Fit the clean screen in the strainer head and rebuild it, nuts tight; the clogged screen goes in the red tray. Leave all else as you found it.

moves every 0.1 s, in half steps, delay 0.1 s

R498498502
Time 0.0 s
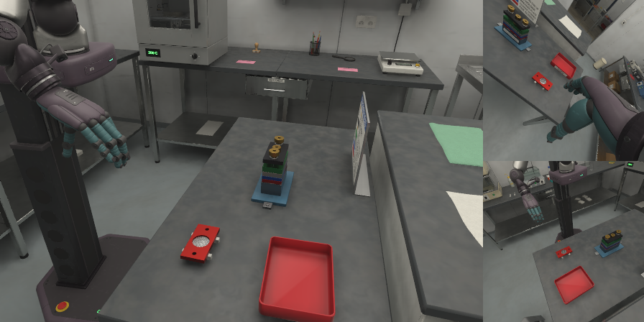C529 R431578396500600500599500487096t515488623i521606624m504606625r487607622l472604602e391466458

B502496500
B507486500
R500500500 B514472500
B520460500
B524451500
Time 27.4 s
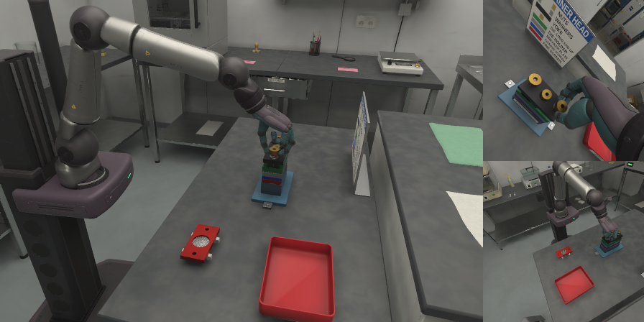C529 R524605455499600499600501509021t516529624i524565625m506565625r490540562l479540556e413531463

R500496500504376498500
R498496500504372498500r500501497l500500498
R498496500504380498500
R498492498502414498500
R498488500i499491498m499492498r499501499l500501499
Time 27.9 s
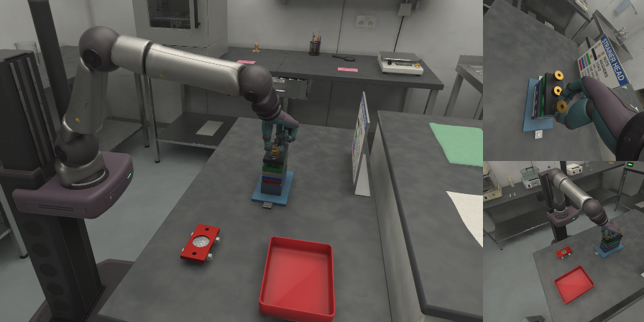C529 R524605455500600499559501581021t515528624i524564625m507564625r491541558l479540553e425541446

hold
hold
R498490500m500492496r500501499l500501499
hold
hold
R498496500
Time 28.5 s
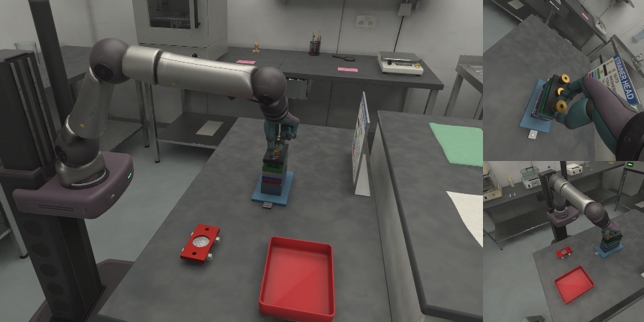C529 R524605455500600500542500591021t516528624i524565626m506564625r490542556l478542551e429545443

R498500502500498500500t500513497i499493498m500494498r500501500
Rt500505499i499498499m500498499
Rt500499500i500501500m500501500r500499500
R498500500t500497500i500504500m500503500r500499500
Rt500496500i500505500m500505500
Rt500495500i500505500m500506500r500500503l500498504
Rt500497500m500504500r500499504l500499503
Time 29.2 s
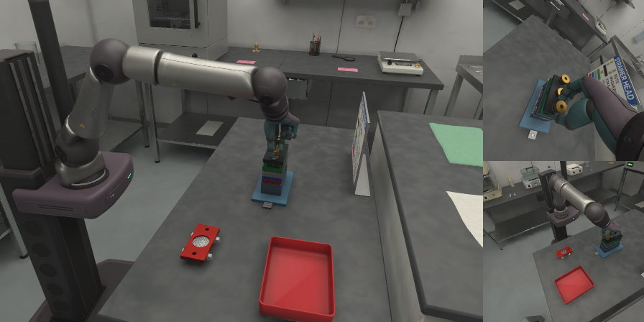C529 R525605455500600500541500591028t516525625i524568626m506567625r490542556l478542551e430545443

R498500500t500499500r500499507l501498506
R498500500500508500500t500499500i500502500m500502500l500500503
R498498500500540500500r500500504l500500503
R498498500500578500500l500500502
R496498500500608500500r500500502
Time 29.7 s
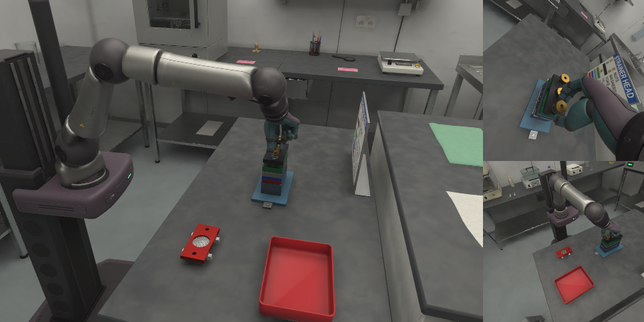C529 R525605455500600500546500589036t515522625i524572626m506572625r490540564l478540557e429544443

R496498500500620500500i499501500
R496500500500622498500l501500501
R496498498500622498500
R496496498498616498500l500499501
R498496500498612498500
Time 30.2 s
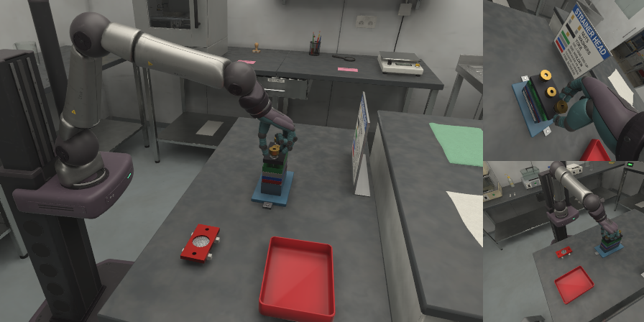C529 R524606455499600500596501529037t515521625i523573626m506573625r490540566l479540559e415533458

R500496500498608498500
R500496500498608498500
R498496500498610498500
R498496500496616498500
R498496500496610498500
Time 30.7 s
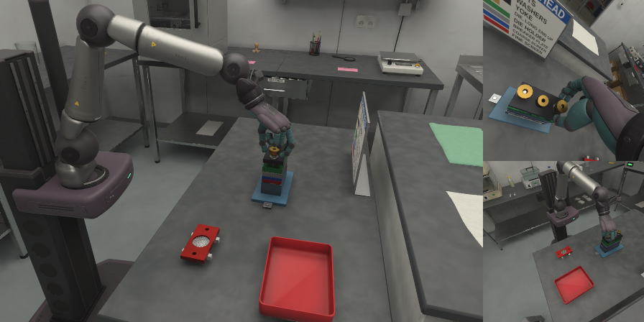C529 R524605455499600501589502454037t515521625i523573626m506573625r490540566l478539560e413531475

R500494500496578500500
R498496498496542500500
hold
hold
hold
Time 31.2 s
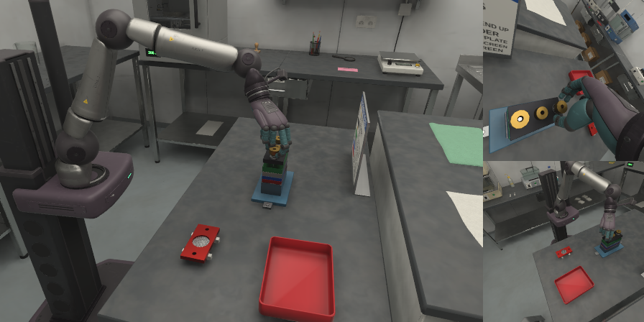C529 R524605455500600500556500417037t515521625i523573626m506573625r490540566l478539560e419535484

R498498500500498500500t500504500i501497500m500497500
R498498500500496500500t500506500i501494500m500495500
Rt500506500i500494500m500495500
R498498498500496500500t499506500i500494500m500495500
R498498498500496500500t499506500i500494500m500495500
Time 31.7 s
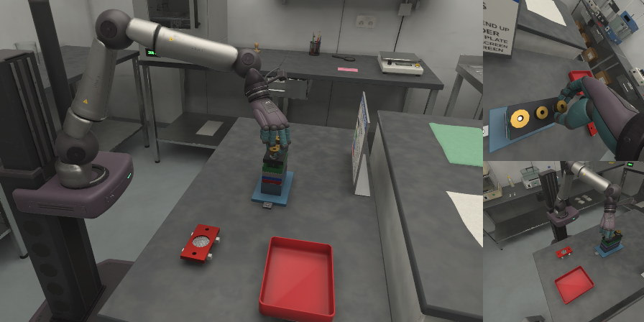C529 R524605456500600500557500418026t516527625i524567626m506568625r490540566l478539560e419535484

R498498498500486500500t500500499i500496500m500495500
R498500498502452500500t500506498i499497499m500498499
R498500498502414500500t501513496i499494498m500496498r500500498l501501498
R498498500500392500500t501519495i499492497m500494497r500500497
R498498498500386498500t502519494i499491497m500493497l501501497
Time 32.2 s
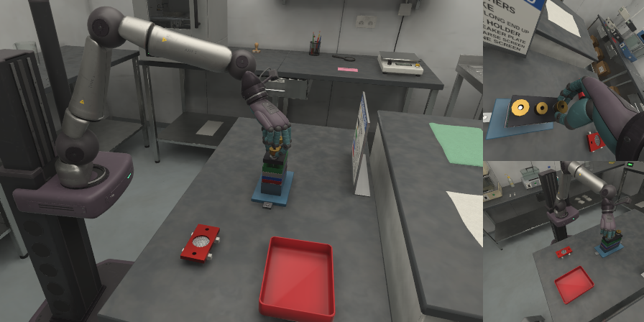C529 R524605456499600500578501438022t515528624i524564626m506565625r490541565l479539559e416533480

R498498498500388498500m500492497r500500497
R498496496500390498500t502518495r500500497l500500498
R498496498500392498500r500500497l500500498
R500496498502384498500
R500496500502376498500r500500497l500501498
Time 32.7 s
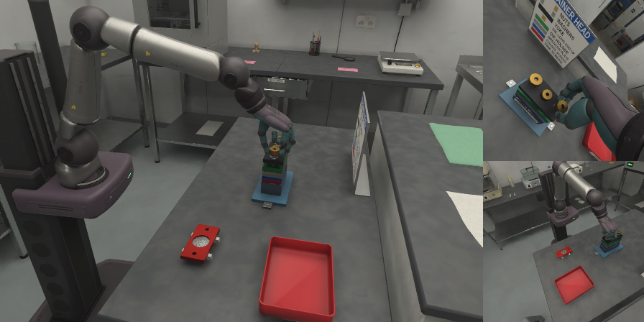C529 R524605456499600499599502511021t515529624i524564625m506565625r490540560l479540555e413531464

R500492498504396496500
R500488498504434496500r500501497l500501498
R500486500
Rl500501498
R498494500r499501499
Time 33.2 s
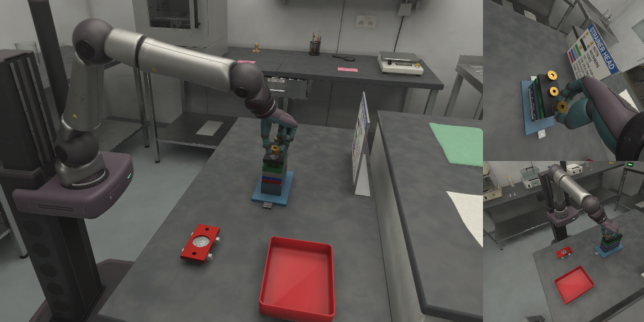C529 R524604455500600500580500560021t516528625i524564625m506565625r490541557l478541552e419536451

hold
R498496500500500500500
hold
R498492500
R498478498
R495468489500504500500
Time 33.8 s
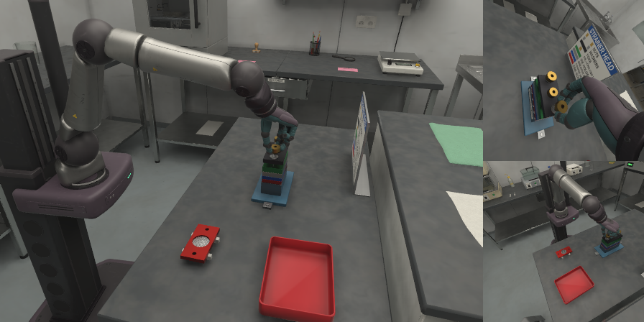C529 R525603455500600500579500561021t515529624i524564625m506565625r490542556l478542551e419536451

R488476465500514500500
R481494436500524500500
R474514405500536500500
R470530388500544500500
R468550388500548500500
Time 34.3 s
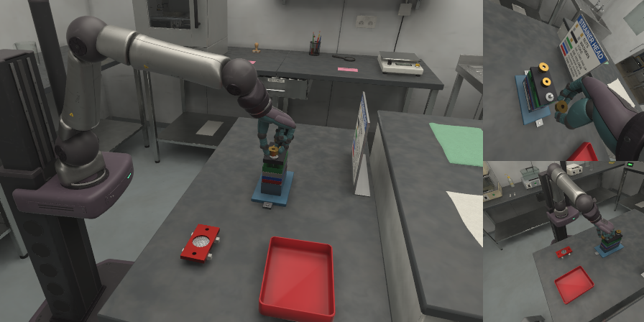C529 R522601445500600500587500549021t515529624i524564625m506565625r490542556l478542551e416535451

R470570398500546500500
R476596423
R485612448498516500500
R491622473
R495616489
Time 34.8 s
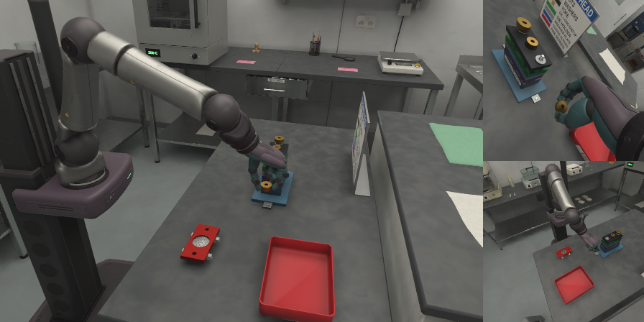C529 R517621427500600500596500527021t515529624i524564625m506565625r490542556l478542551e416536446

R496598498
R496576500
R498554502
R498538502t502512497i499494498m500495498r500501500
Rt500503500i500499500m500499500r500501500
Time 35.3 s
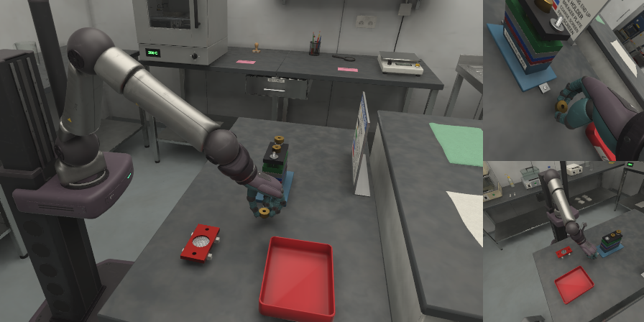C529 R517637427500600500596500527021t515529624i524564625m506565625r490542556l478542551e420540441

R498508500t500498500i500502500m500501500r500499500
Rt500497500i500504500m500503500r500499500
Rt500495500i500506500m500506500r500499501l500500501
R498498500t500496500i499505500r500499504l501498503
Rm500502500l500499503
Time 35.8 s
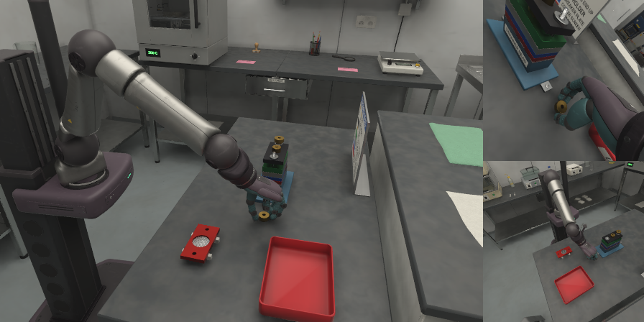C529 R517638427500600500596500527033t515523625i524570625m506571626r490541558l478541552e420540440

Rr500499507l501498505
Rl500500503
Rr500500504l500500503
Rt500501500r500500502l500500502
hold
Rr500500501
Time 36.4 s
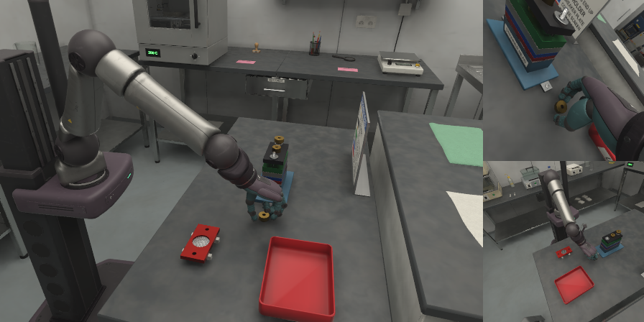C529 R517638427500600499596500527033t515523625i524571625m506571625r490540565l478540558e420540440

Rl501500501
hold
Rl500499501
hold
R498500502
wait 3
R500478500t500498500i500501500m500502500
R500454500t500496500i500503500m500503500
R500418500m500503500
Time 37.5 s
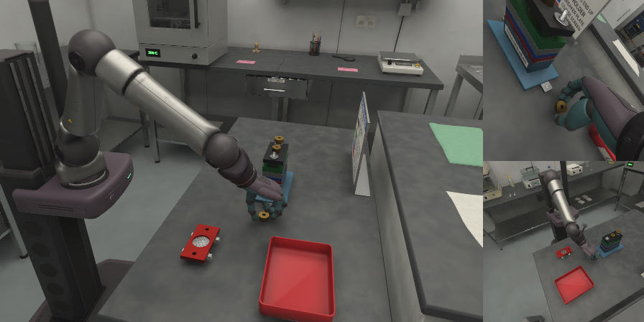C529 R517637427500600500596500527035t515522625i524572625m506572625r490540566l478539560e420540441

R498390502
R498368502
R498358504
R502360520502502500500
R508372543502510500500
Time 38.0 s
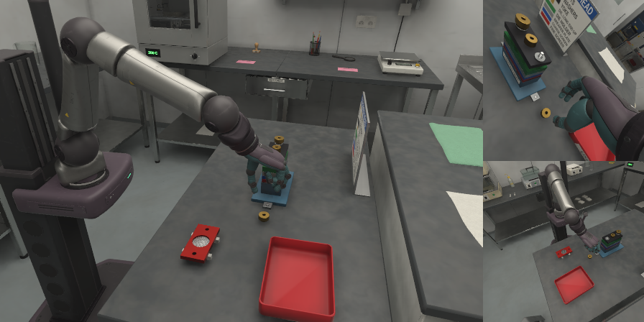C529 R517614427500600499596500527040t515519625i524574625m506574625r490540566l478539560e414535447

R516402574500534502500
R522434601500560502500
R527464624500576500500
R530482634500582498500
R534492640500580496500
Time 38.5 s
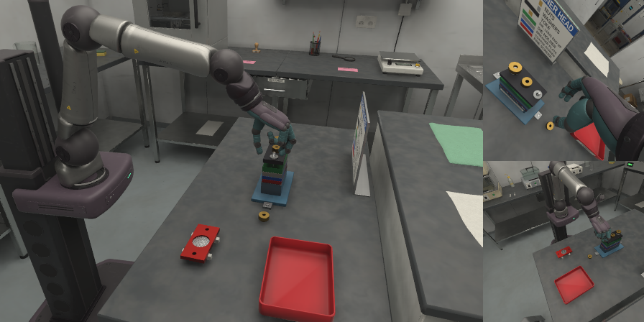C529 R521598445498600500600502495040t515519625i524574625m506574625r490540566l478539560e410531461

R534496640500578496500
R531496626498574496500
R525498603498568498500
R518502576498550498500
R512512556500532500500
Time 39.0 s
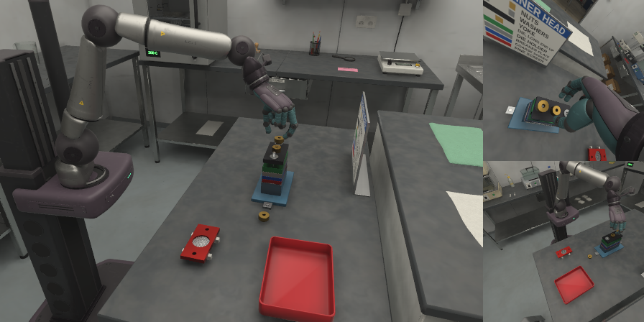C529 R528598470500600500585500447040t515519625i524574625m506574625r490540566l478539560e414532477

R506524535
R502534520
R501538510
R498538502t500507500i500495500m500495500
R498530500
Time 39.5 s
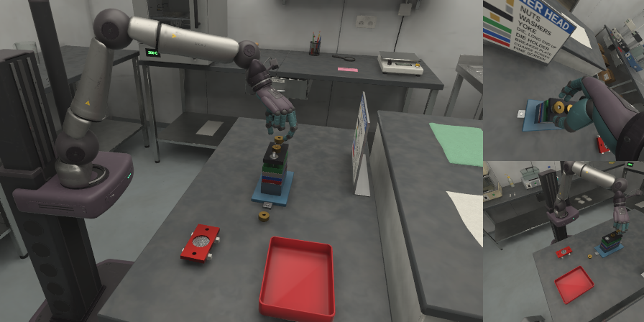C529 R529604477500600500579500439037t515521625i524573625m506573625r490540566l478539560e419534483

R498520498t500507500i500495500m500495500
Rt500506500i500495500m500495500
Rt500505500i500495500m500495500
Rt500505500i500495500m500500499
Rt500505498i500498499m500497498
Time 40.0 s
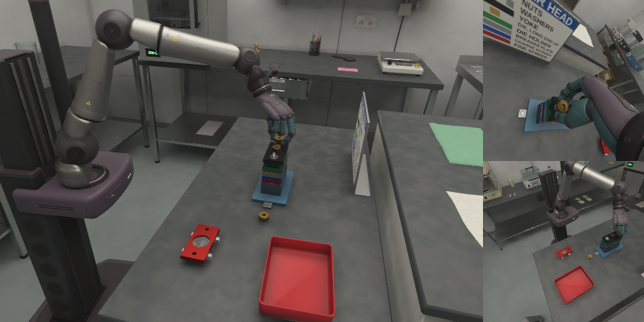C529 R529606476500600500579500439024t515528625i524566626m506568626r490540566l478539560e420535483

Rt502518494i499492498m500491497r500501498l501501498
Rt503525491i498488496m499487496r500500497
Rr500500497l501501497
Rt502523492m500487496r500500497
Rr500500497l500500498
Rr500500497l500500498
hold
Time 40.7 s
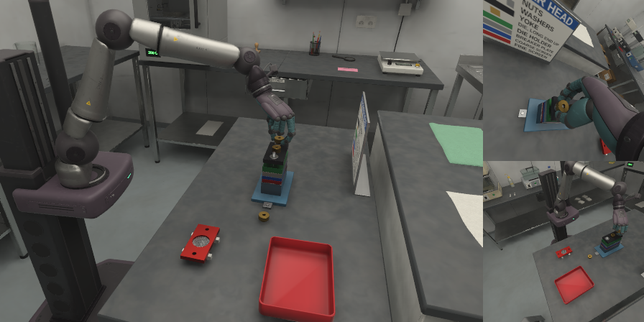C529 R529607477500600500579500439021t515530624i524565625m507567625r490540561l479540556e420535483

Rm499488495r500501497l500501498
hold
Rr500501497l500501498
R496500498
hold
Rr499501499l500501498
hold
Rt502527490i498488496m500486495r500501499
Rt503530488i498486495m500485494r500501499
Rt503533486i498484495m500483493
R496498498500494500500
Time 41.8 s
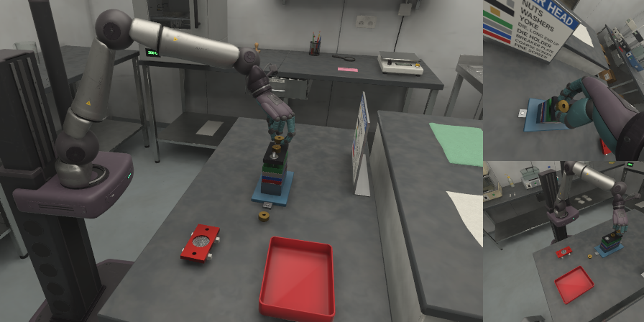C529 R529607477500600500579500439020t515530624i524564625m506567625r490542556l478542550e420534483

R496498498500478498500t503532486i497485495
R496498498500462498500t503530487i497486495m499484494
R496498498500450500500t501523492i498489497m499488496
R498498498500442500500t501526490i498487496m499487495
R498500498502434500500t499529488i497485495m500486494
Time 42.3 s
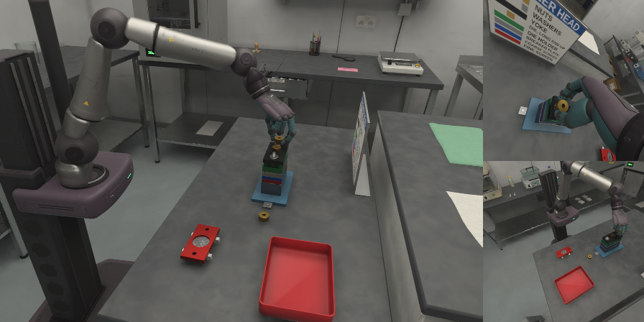C529 R529607476500600499590500456020t518531624i524566626m506566625r490543556l478542550e417533478

R498500498502426500500t498532486i497483494m500485494
R498500500502414500500t496531486m500486494
R498500500500404500500t493531486i498482493
R498500502500392498500t491531486i498481493m501488495
R498498502500384498500t490530487m501488495
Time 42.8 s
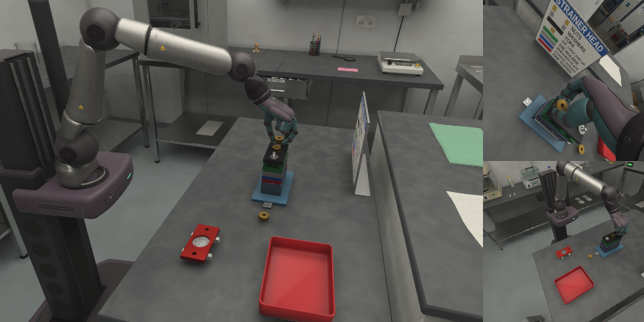C529 R529607475499600499600501510018t523532624i523566625m505563624r490543556l478542550e417533464

R498498500502374498500
R500498496502374498500i498484495m500485494
R501498494504406498500
R501498494502446498500t504533486i498488496
R500498496502478500500
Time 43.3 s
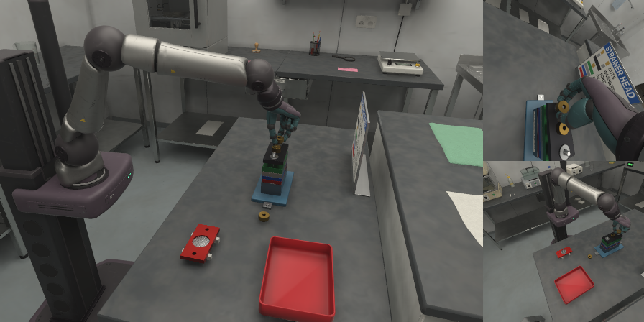C529 R529607476500600499567501574020t512530624i524563625m507566625r490543556l478542550e426541449

hold
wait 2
R498498500
Rt505533485i497487495
hold
hold
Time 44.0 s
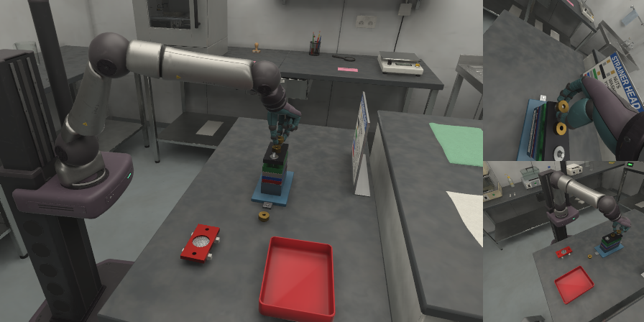C529 R529607476500600500559500581020t513530624i524563625m507566625r490543556l478542550e428543446

R498498500500500500500
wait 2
Rt506533486m499484493
Rt504524492i498490497m499488496
Rt501507498i499497499m500496499
Rt499499500i500501500m500501500
Rt499497500i500503500m500504500
